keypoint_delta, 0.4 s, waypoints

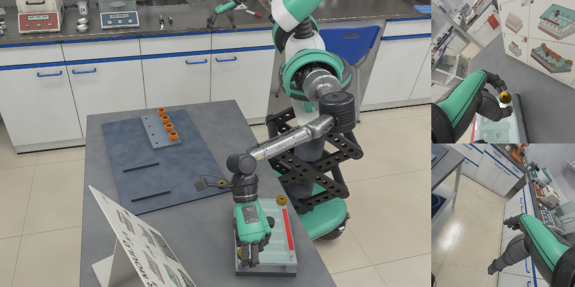R 47 638 1676, 0 100 0, -100 0 2, 96, tips 15 -12 123, 21 106 124, 4 106 125, -13 107 122, -28 104 102. L 88 769 560, 0 100 1, -26 -1 96, 40, tips 15 -20 125, 23 -74 126, 6 -74 125, -9 -40 64, -21 -39 59. Base. Camera 844, 2 61 79, 100 -3 0

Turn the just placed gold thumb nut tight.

R500500500 L520499486506505474502494483t500500500i500500500m500500500r499500501l500500500
